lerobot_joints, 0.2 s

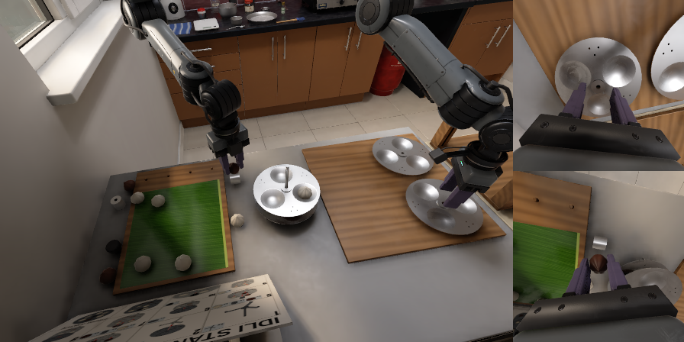R joints -19 11 -22 102 -11 -80 17, 268 -143 92, 0 0 -100, -33 94 0, 32. L joints 17 1 19 57 16 -72 27, 480 380 62, 0 0 -100, -87 49 0, 45. Torso joints 719. Base. Camera 755 -148 587, -67 10 -74, 20 98 -5
{"right_j1.pos": -19.3, "right_j2.pos": 10.8, "right_j3.pos": -22.5, "right_j4.pos": 101.6, "right_j5.pos": -11.3, "right_j6.pos": -79.6, "right_j7.pos": 16.8, "right_grip.pos": 34, "left_j1.pos": 17.0, "left_j2.pos": 1.1, "left_j3.pos": 19.2, "left_j4.pos": 56.5, "left_j5.pos": 15.8, "left_j6.pos": -72.2, "left_j7.pos": 26.8, "left_grip.pos": 48, "t1.pos": 719.4, "forward.pos": 0.0, "left.pos": 0.0, "turn_left.pos": 0.0}

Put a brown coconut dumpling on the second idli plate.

{"right_j1.pos": -12.2, "right_j2.pos": 8.9, "right_j3.pos": -31.9, "right_j4.pos": 96.9, "right_j5.pos": -6.1, "right_j6.pos": -81.8, "right_j7.pos": 21.9, "right_grip.pos": 33, "left_j1.pos": 17.0, "left_j2.pos": 1.1, "left_j3.pos": 19.2, "left_j4.pos": 56.5, "left_j5.pos": 15.7, "left_j6.pos": -72.3, "left_j7.pos": 26.8, "left_grip.pos": 48, "t1.pos": 719.4, "forward.pos": 0.2, "left.pos": 0.0, "turn_left.pos": 0.0}
